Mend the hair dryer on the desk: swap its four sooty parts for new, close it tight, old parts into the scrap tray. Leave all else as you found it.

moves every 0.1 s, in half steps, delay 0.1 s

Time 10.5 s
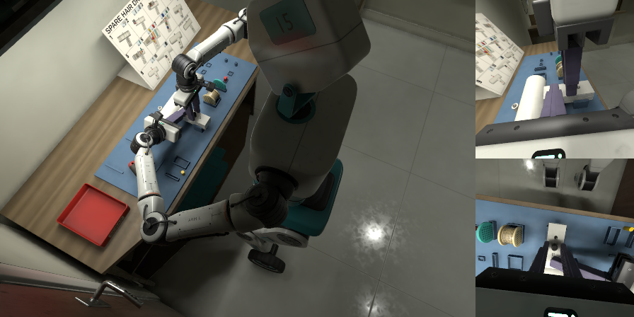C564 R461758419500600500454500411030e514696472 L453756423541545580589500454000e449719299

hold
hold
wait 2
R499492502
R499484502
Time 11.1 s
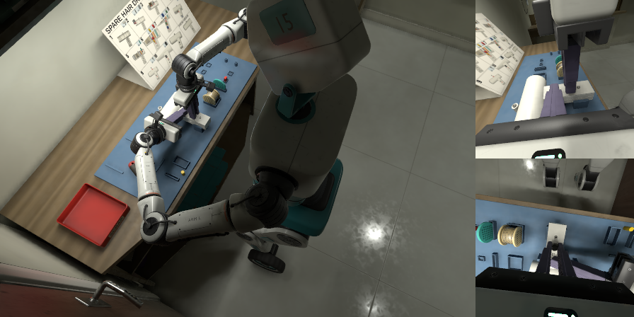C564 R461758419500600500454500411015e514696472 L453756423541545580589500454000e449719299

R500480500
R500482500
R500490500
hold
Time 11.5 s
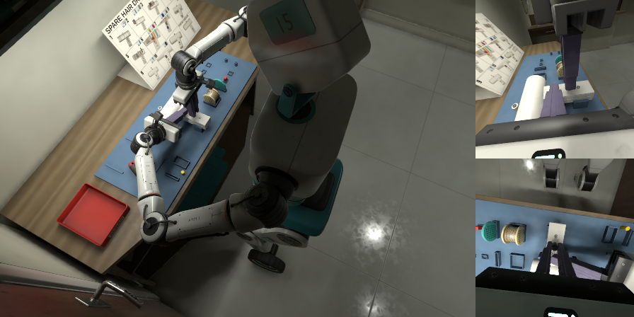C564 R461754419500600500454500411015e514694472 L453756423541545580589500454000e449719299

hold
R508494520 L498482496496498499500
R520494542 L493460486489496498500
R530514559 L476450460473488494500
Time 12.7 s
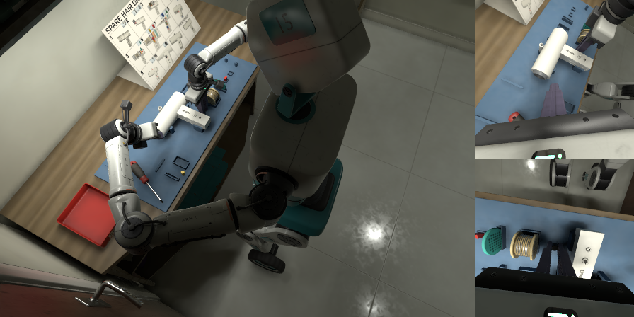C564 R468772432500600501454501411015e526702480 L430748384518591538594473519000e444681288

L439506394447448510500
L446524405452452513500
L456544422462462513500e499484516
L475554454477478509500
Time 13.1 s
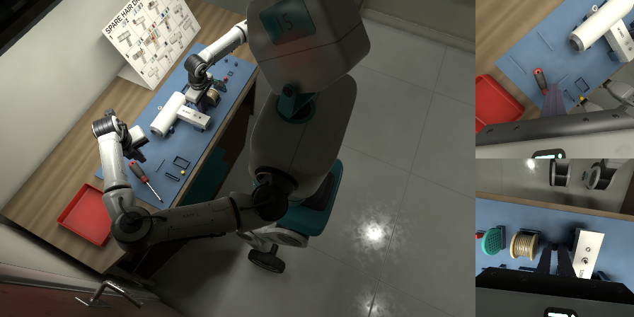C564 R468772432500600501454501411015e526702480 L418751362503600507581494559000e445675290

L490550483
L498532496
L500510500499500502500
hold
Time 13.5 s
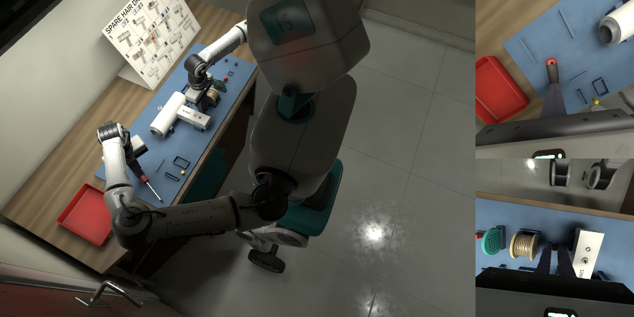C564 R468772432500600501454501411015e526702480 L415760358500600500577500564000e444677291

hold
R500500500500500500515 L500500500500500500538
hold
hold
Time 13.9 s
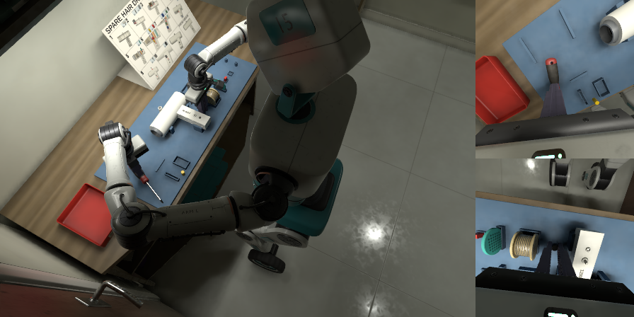C564 R468772432500600501454501411018e526702480 L415760358500600500577501564000e444677291

hold
hold
hold
hold
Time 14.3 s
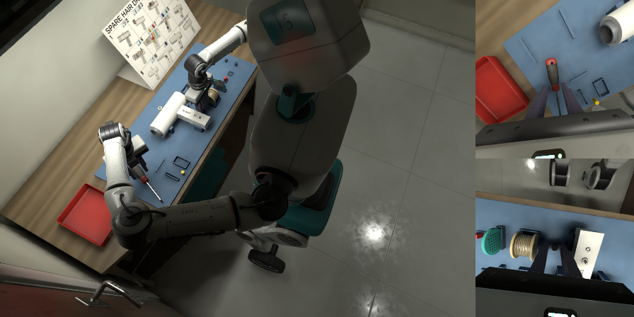C564 R468772432500600501454501411030e526702480 L415760358500600500577501564038e444677291

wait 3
R500472500 L501518498
R498438499 L502534497501498498500
R498408499500504500500 L502542497
R499392497497510501500 L498542499500498500500
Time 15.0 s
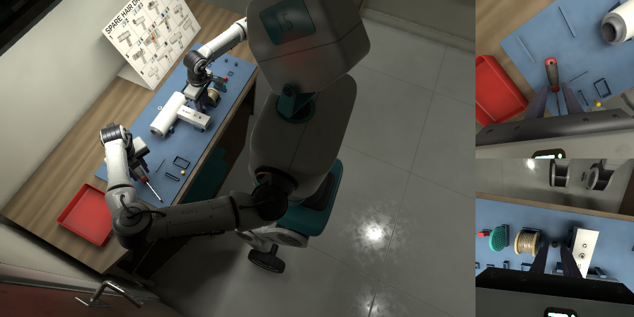C564 R468763432500600501454500411030e525697481 L416764358500600500576500565038e444680291

R496388495490536500500 L500538500
R491396492483564503500e505456506 L500528500
R487420487477584501500e510466510 L500514500
R484444484472592498500e515486510 L500504500
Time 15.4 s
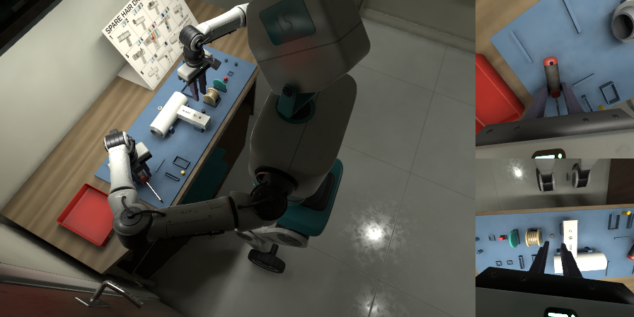C564 R466740431496600492427492433030e527688482 L416772358500600500576500565038e444683292

R484456484471596493500
R484458484471596490500
R484458484468594486500
R486458485465594484500
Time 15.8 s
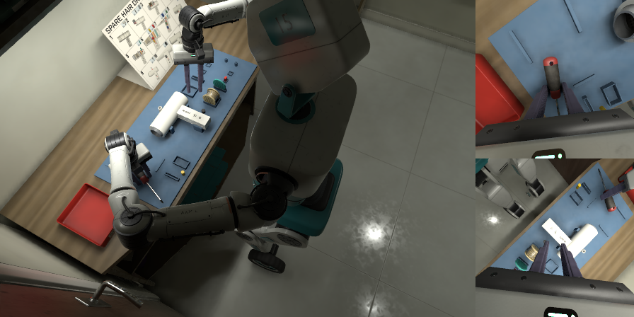C564 R463730427490596476401490500030e530687484 L416772358500600500576500565038e444683292

R486456485463592480500
R484456484464590475500
R484456484461588471500
R486456485459586467500e516490508 Le500502500
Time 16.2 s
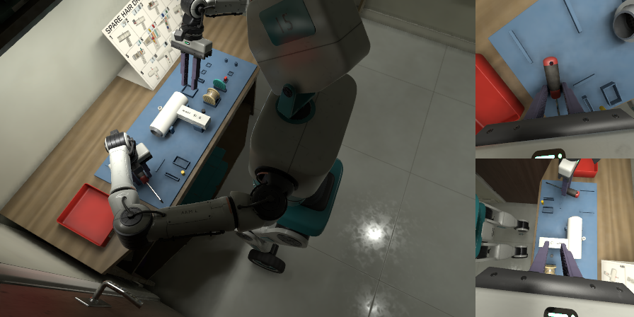C564 R460720424483590459424514564030e533686486 L416772358500600500576500565038e444683291

R486456485457584464500e514490507
R486456485456582461500e515492506
R486458485456578458500 Le501498498
R486458488457570456500
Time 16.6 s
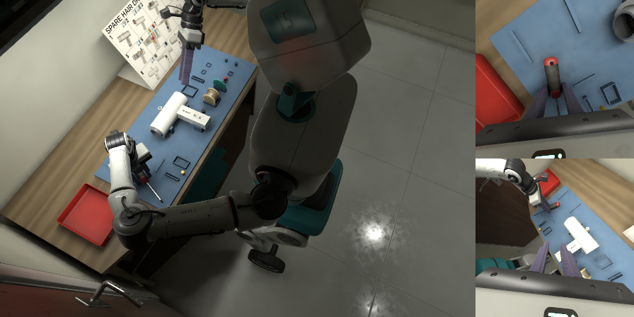C564 R457711421476580445484553583030e536684487 L416772358500600500576500565038e444683291

R490462490464556464500
R493478493473540472500
R495488494486520485500
R498496499
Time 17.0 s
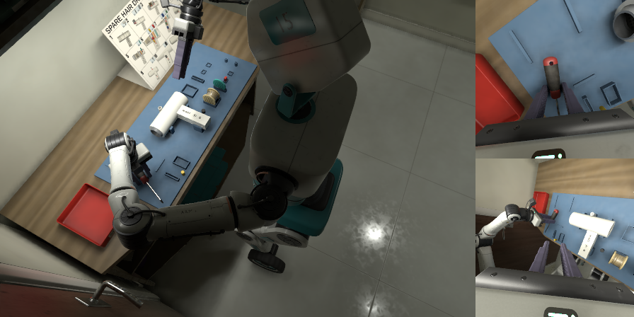C564 R454704419473572436528570566030e538683488 L416772358500600500576500565038e444682292

R500498500500500500500
hold
L500500500500500500462
hold
hold
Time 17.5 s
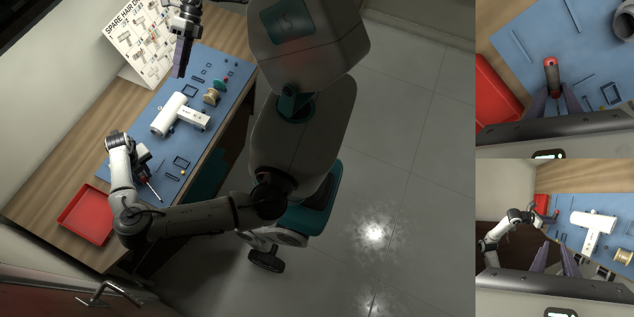C564 R454704419472572436529570566030e538683488 L416772358500600500576500565038e444682292

hold
hold
hold
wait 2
R500500500500500500525 L500472500
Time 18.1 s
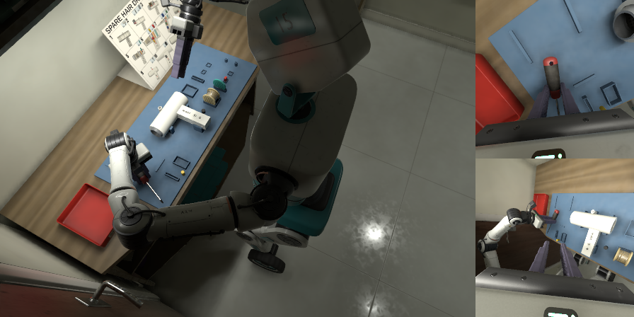C564 R454704419473572436529570566030e538683488 L416772358500600500576500565028e444682292

L500438500
L501404503501502498500
L506388509504506498500
L520386531512520496500
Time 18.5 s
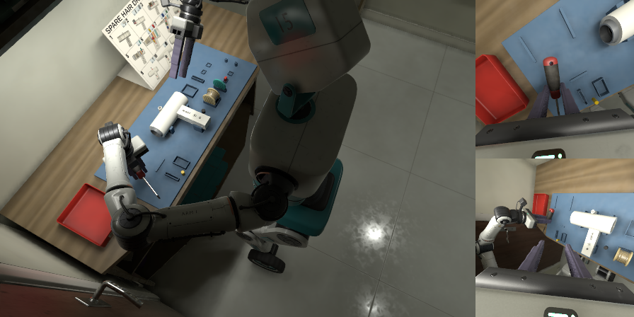C564 R454704419473572436529570566055e538683488 L416753358501600502577498564029e445675289

L538394555522536493500
L555416579534552492500
L567440597545564494500e499506497
L572456604552570499500e498518496
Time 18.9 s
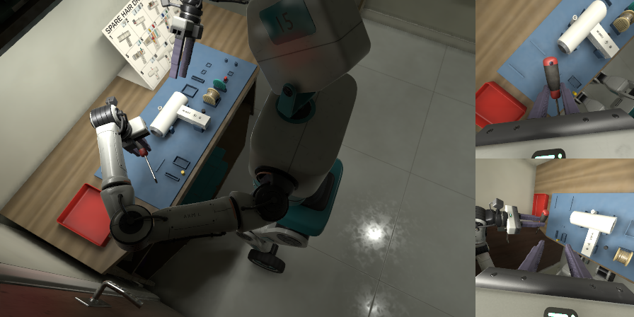C564 R454704419473572436529570566055e538683488 L427735374509597524594484529028e446672288

R500500500 L574460608555570504500
L572462604557564509500
L567464597555558511500
L555470579547544513500
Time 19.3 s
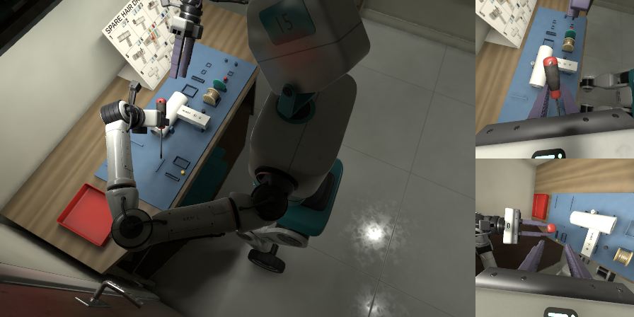C564 R454704419473572436529570566055e538683488 L443726397523582552596489474028e444680289

L540478559534530511500
L520488531520516506500
hold
L500500500
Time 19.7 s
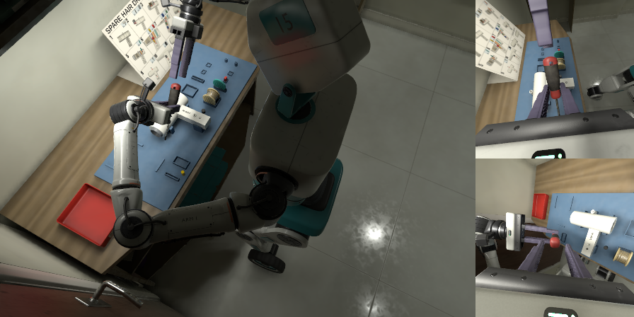C564 R454704419473572436529570566055e538683488 L448723404527574562592500460028e444684290

hold
hold
R495514487
R489528473
R485536465
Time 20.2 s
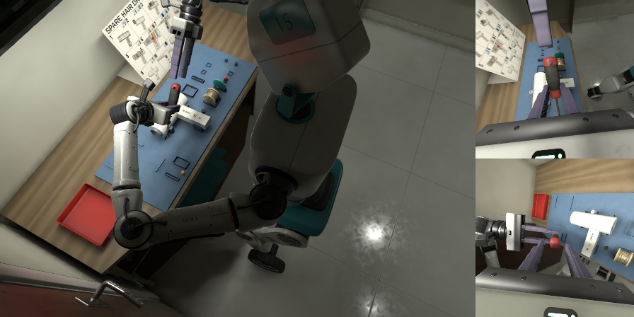C564 R453706417473572436529570566055e536684487 L448723404527574562592500460028e444684290

R485538465
R485540465
R485538465
R487534469
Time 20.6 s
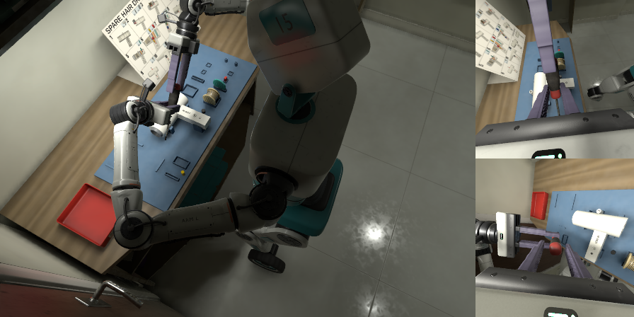C564 R450714409473572436529570566055e532687485 L448723404527574562592500460028e444684290

R490526476
R495514487
hold
R500500500
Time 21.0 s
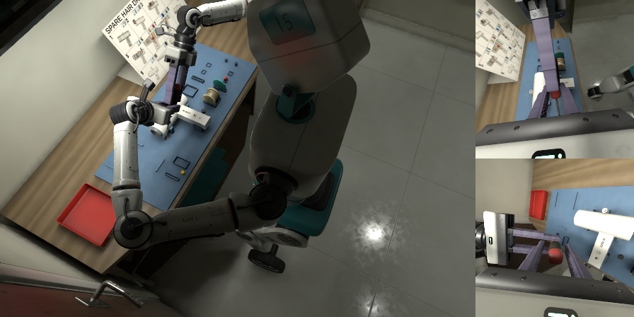C564 R448719405473572436529570566055e530689484 L448723404527574562592500460028e444684290

hold
R499500502500502500460
R500500500500502500460
R500500500502500501460
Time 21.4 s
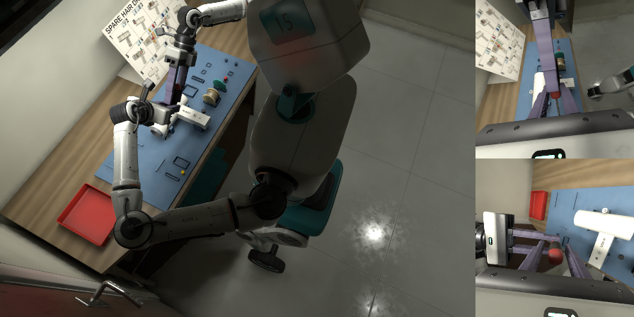C564 R448719405472572436529570565055e530689484 L448723404527574562592500460028e444684290

hold
R500500500500500500462
hold
hold
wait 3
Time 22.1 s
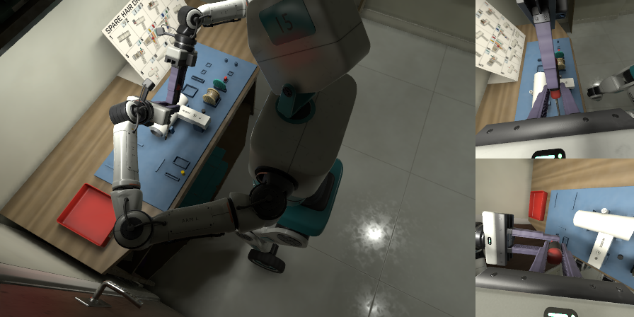C564 R448719405472572437529569566029e530689484 L448723404527574562592500460028e444684290

L502502501500500500515
hold
hold
hold
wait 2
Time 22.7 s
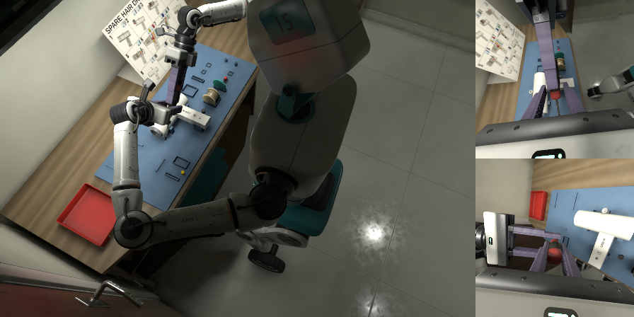C564 R448719405472572436529570566029e530689484 L448723404527574562592500460043e444684290

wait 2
L489476480
L481452460
L479444452
R502498501501502498500 L483450457e510478471
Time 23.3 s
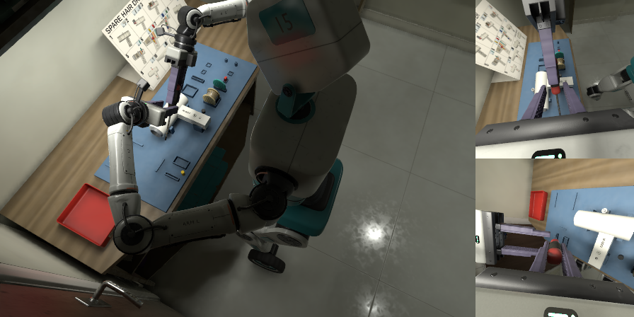C564 R448719405472572436529569566029e530689484 L445715398527574562592500460043e445681285

R508498506505512486500 L490470476
R518496510509524472500 L497494493
R525492512517538461500 L504520515505502496500
R532490517521550454500 L509540533512502493500
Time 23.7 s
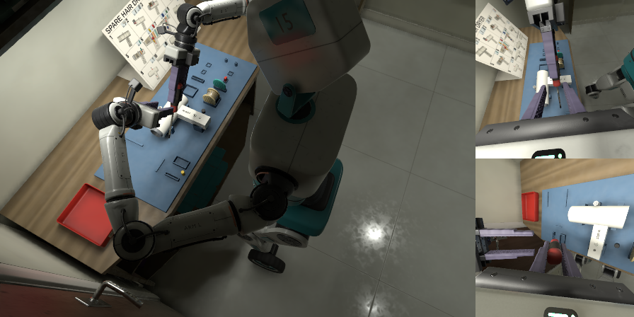C564 R452718407476581447552557563029e529682483 L444713396528573563591500459043e446681283

R537490520525558452500 L515562549517504492500
R538488523527564453500 L519578561521504490500
R538486523529566457500 L519586568524504490500
R538488523532568464500 L521586570525504488500
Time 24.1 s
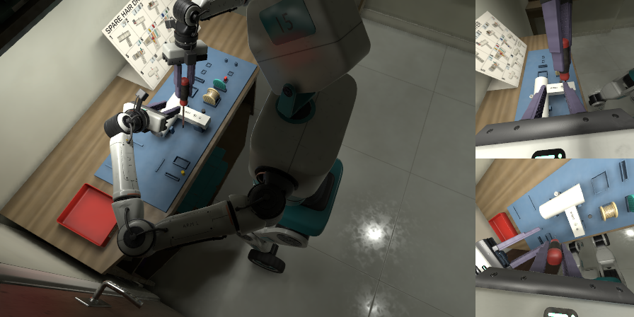C564 R460715412488596474591522536029e524667477 L448729408535560571590499456043e444695288

R536494522535568470500 L519586564524504490500
R534506521533562476500 L517580557520502492500
R523526513522540486500 L510568538515500496500
R511542505509518494500 L505552521508500498500
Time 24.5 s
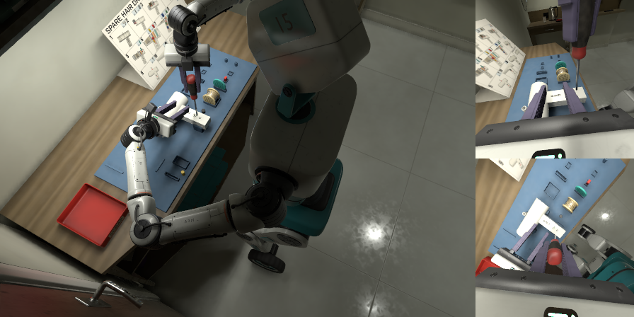C564 R466717416499600499600501497029e520658470 L452746420541547578589500454043e447711296

R504530501501506498500 L500528507
R502510501 L501510503
R500500500500500500500
hold
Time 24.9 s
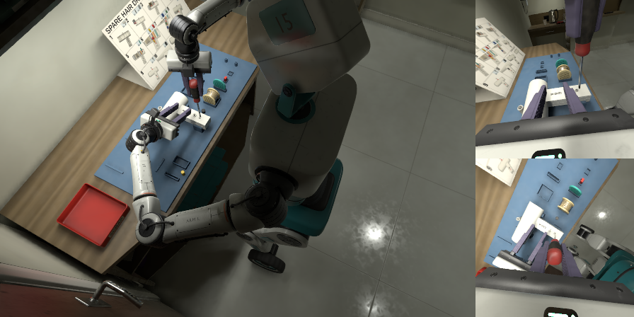C564 R467721416500600500600500494029e519660470 L452750421541546579589500454043e447714297

hold
hold
R497502505 L500498500501500498460
R492506512 L500498500501500498460
R494508508 L500500500500500500460
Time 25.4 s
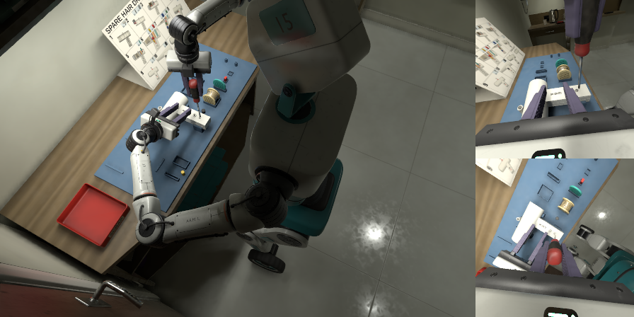C564 R466721417500600500600500495029e519660470 L452750421541545579589500454043e447714297

R498504503
R500502500 L501500498500500500466
R500504500 L500502500
L501516506e498498506
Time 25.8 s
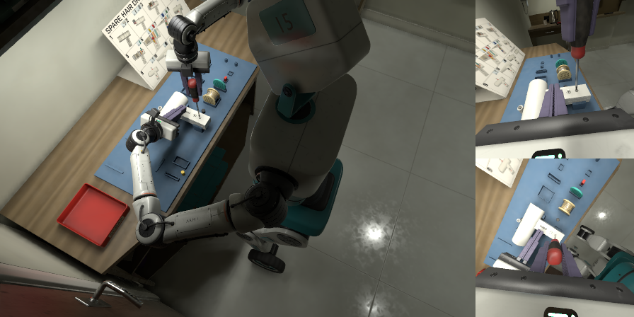C564 R466722418500600500600500494029e519661470 L452750421541545579589500454000e447714296

L505528511e500506510
R500506500 L505532511e505514511
R500510500500492500500 L503528507e506516509
R498508499500452500500 L501516503
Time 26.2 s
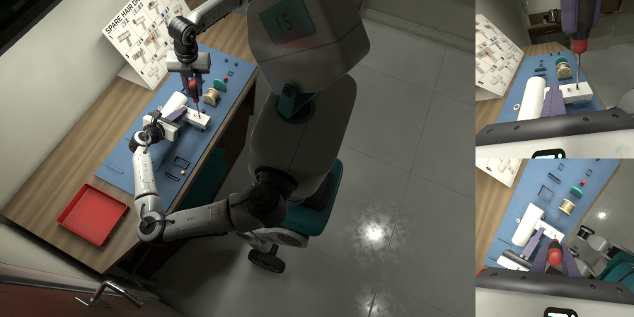C564 R466723417500600500600500495029e519661471 L452755423541545579589500454000e448717299

R495508497502408501500 L502506501
R495508497502386501500 L500506500
R495508497500382500500
R498508496500382500500e494516501
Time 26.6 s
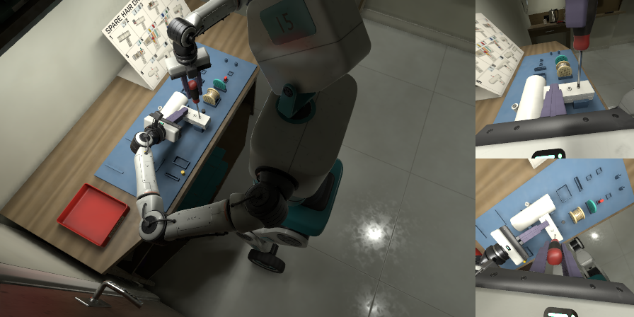C564 R465723417500600500581500559029e517665470 L453756423541545579589500454000e448717299

R499508494499382502500
R501506496499382502500
R501506496500390500500
R499506497500432500500
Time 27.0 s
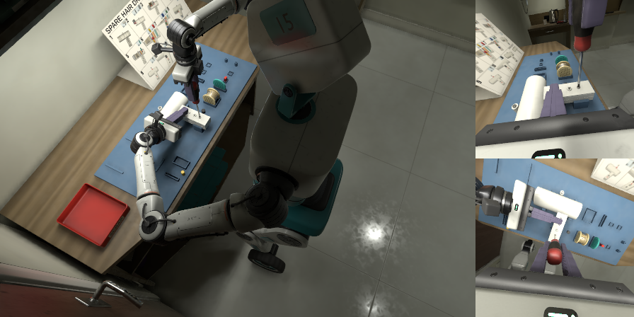C564 R465724416500600500507500600029e515668470 L453756423541545579589500454000e448717299

R500506500500476500500
R500506500
hold
R500506500500490500500
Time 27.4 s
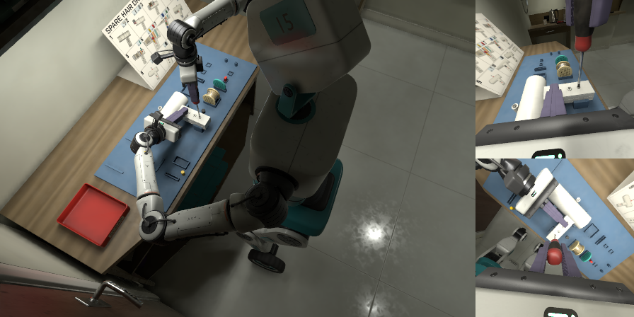C564 R466724415500600500487500599029e515668470 L453756423541545579589500454000e448717299

R501506498500450500500
R502506497500408500500
R504506498500386500500
R506506499498382499500
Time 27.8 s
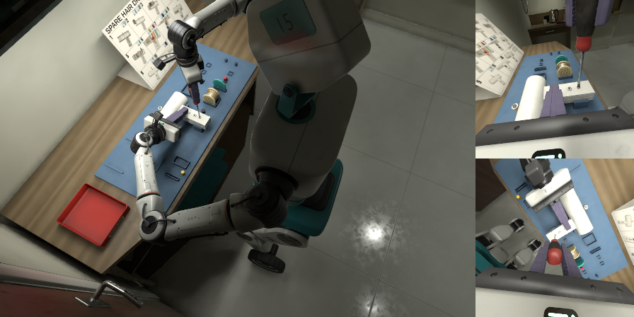C564 R466724415500600501444499583029e514671470 L453756423541545579589500454000e448717299

R504506501498382499500e503514507
R506506502498380499500e504504505
R506506502500380500500e508492506
R505506503500382500500
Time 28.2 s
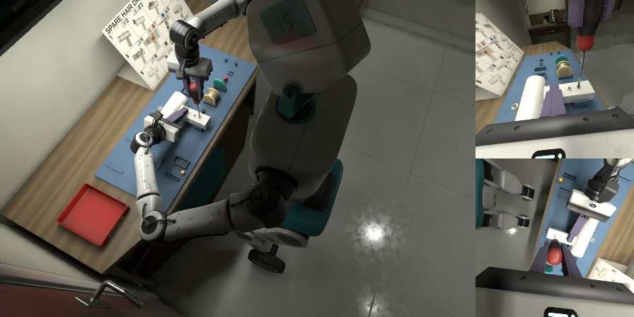C564 R467724415500600500400500508029e515671471 L453756423541545579589500454000e448717299

R504506505500382500500
R501506506501380498500e502506504
R501506506501380498500e507492504
R500506507500382500500
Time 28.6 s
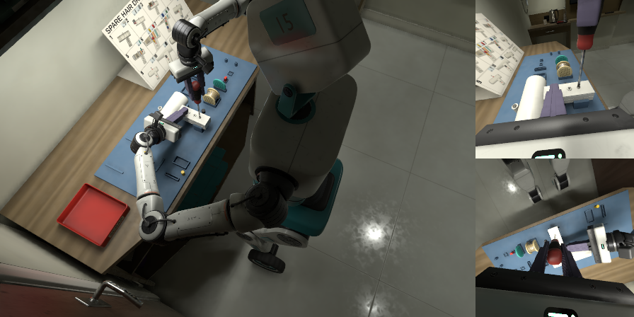C564 R468724416500600500431500427029e516672472 L453756423541545579589500454000e448717299

R500506507500382500500
R498506506501390498500e497512501
R498506503501430498500
R499506502502474501500
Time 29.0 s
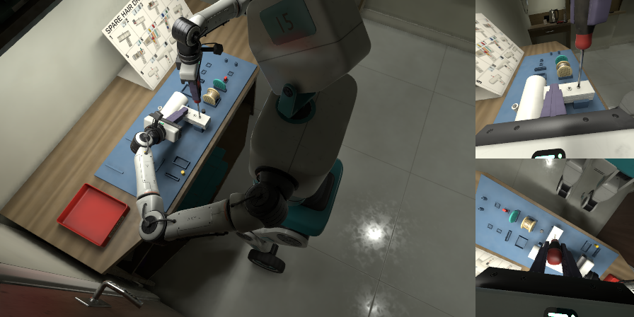C564 R468724417500600499505499400029e516673472 L453756423541545580589500454000e448717299

hold
hold
R500496500e501490498
R498488499501508498500e503472495
